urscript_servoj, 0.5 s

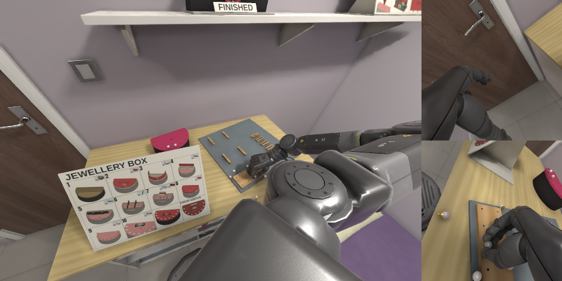R joints 80 121 -122 109 -46 38 85, 143 -487 33, 0 0 -100, 71 70 0, 6, tips 15 35 124, 24 55 125, 6 56 125, -10 41 59, -21 41 54. L joints 86 40 -57 45 82 -74 -27, 656 376 282, -1 0 -100, -89 45 1, 96, tips 15 13 123, 23 -104 125, 6 -106 126, -10 -40 66, -21 -39 59. Torso joints 312. Base. Head -47 43. Camera 59 -61 627, 48 -53 -70, -73 -68 2
servoj([1.3971, 2.1161, -2.1364, 1.9057, -0.8055, 0.6612, 1.4786]) # right
rq_move(239) # right
set_thumb([0.015, 0.035, 0.124]) # right
set_index([0.024, 0.055, 0.125]) # right
set_middle([0.006, 0.056, 0.125]) # right
set_ring([-0.010, 0.041, 0.059]) # right
set_little([-0.021, 0.041, 0.054]) # right
servoj([1.5036, 0.6916, -0.9991, 0.7777, 1.4264, -1.2967, -0.4676]) # left
rq_move(0) # left
set_thumb([0.015, 0.013, 0.123]) # left
set_index([0.023, -0.104, 0.125]) # left
set_middle([0.006, -0.106, 0.126]) # left
set_ring([-0.010, -0.040, 0.066]) # left
set_little([-0.021, -0.039, 0.059]) # left
set_torso([0.312])
set_base([0.000, 0.000, 0.0000])
set_head([-0.8257, 0.7550])

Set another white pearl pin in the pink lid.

servoj([1.2829, 2.0645, -1.9248, 1.9916, -0.8612, 0.6749, 1.6511]) # right
rq_move(255) # right
set_thumb([0.016, 0.041, 0.123]) # right
set_index([0.023, 0.053, 0.125]) # right
set_middle([0.006, 0.055, 0.124]) # right
servoj([1.5031, 0.6903, -0.9993, 0.7755, 1.4262, -1.2959, -0.4687]) # left
set_index([0.023, -0.105, 0.125]) # left
set_base([0.000, 0.000, 0.0003])
